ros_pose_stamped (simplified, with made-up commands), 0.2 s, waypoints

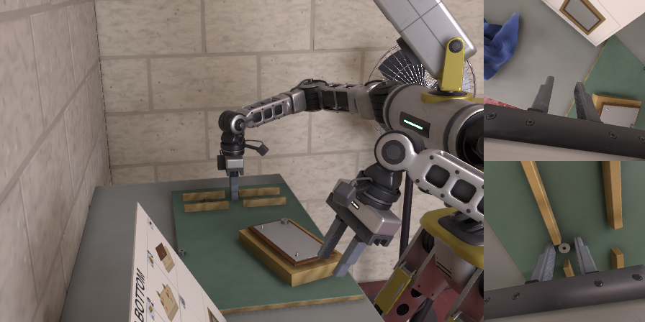R 420 -402 24, 0 0 -100, 13 99 0, 31. L 404 281 165, 39 -17 -90, 23 -93 28, 33. Base. Camera 718 1004 585, -21 -93 -31, -97 23 -2
right_pose: {position: {x: 0.4200, y: -0.4017, z: 0.0241}, orientation: {x: 0.065, y: 0.998, z: -0.001, w: 0.000}}
right_gripper: {position: 0.0312}
left_pose: {position: {x: 0.4041, y: 0.2809, z: 0.1650}, orientation: {x: 0.965, y: 0.141, z: 0.187, w: 0.116}}
left_gripper: {position: 0.0333}
base: {forward: 0.0000, left: 0.0000, turn_left: 0.000}

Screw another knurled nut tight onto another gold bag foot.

right_pose: {position: {x: 0.4200, y: -0.4017, z: 0.0251}, orientation: {x: 0.065, y: 0.998, z: -0.001, w: 0.001}}
right_gripper: {position: 0.0002}
left_pose: {position: {x: 0.4040, y: 0.2807, z: 0.1652}, orientation: {x: 0.965, y: 0.141, z: 0.187, w: 0.116}}
